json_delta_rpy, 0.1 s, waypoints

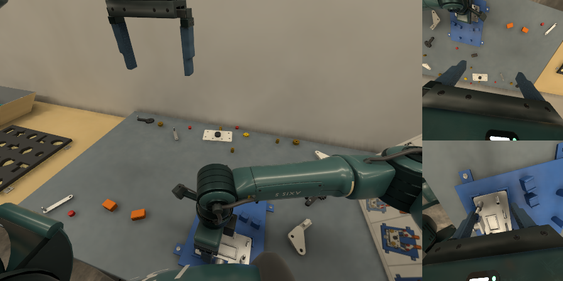R 271 69 38, -1 1 -100, 100 0 -1, 77. L 403 216 389, 0 0 -100, 0 100 0, 110. Base. Head 17 40. Camera 111 25 487, 73 22 -65, 29 -96 0

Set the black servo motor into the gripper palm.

{"right": {"position": {"x": 5.4, "y": -4.2, "z": 42.7}, "rotation": {"roll": -0.6, "pitch": -0.2, "yaw": -0.1}}, "left": {"position": {"x": 7.1, "y": -7.5, "z": -17.7}, "rotation": {"roll": 0.0, "pitch": 0.0, "yaw": -0.1}}, "base": {"forward": 0.0, "left": -0.4, "turn_left": 0.0}, "head": {"pan": -0.2, "tilt": 0.0}}
